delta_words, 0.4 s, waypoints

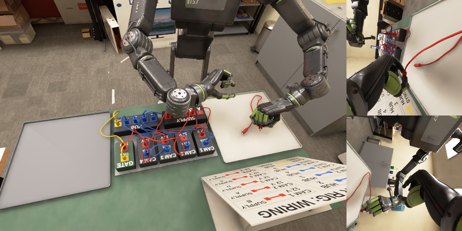R 221 402 390, 94 33 -1, 11 -29 95, 13, tips 15 27 124, 15 67 125, 6 43 74, -10 41 66, -22 39 59. L 377 551 330, -12 85 -51, 97 0 -23, 2, tips 17 -35 106, 18 -58 108, 7 -45 63, -10 -43 56, -22 -42 51. Base. Camera 625, 4 82 56, 100 -5 0

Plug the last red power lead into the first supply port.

R right 0 close 1t500500500i500500500m500500500r500500500l500500500 L left 22 up 11 away 23 tipaway 14 ccw 21 close 2t501492496i502509495m500500500r500501500l501501501 B500500500
